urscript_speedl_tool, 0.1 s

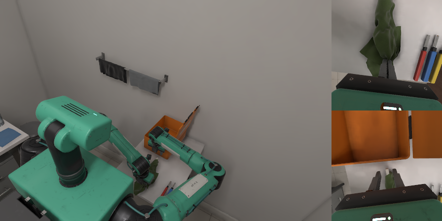R 53 975 823, 11 97 22, 90 -1 -44, 35. L -14 1027 634, 12 98 17, 87 -3 -49, 2. Base. Camera 1063, 6 61 79, 99 -10 0

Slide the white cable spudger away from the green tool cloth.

speedl(in_tool([0.000, 0.000, 0.000, 0.00, 0.00, 0.00]), a=5) # right
rq_move(175) # right
speedl(in_tool([0.004, -0.002, -0.002, 0.00, 0.00, 0.00]), a=5) # left
rq_move(248) # left
set_base([0.000, 0.000, 0.00])
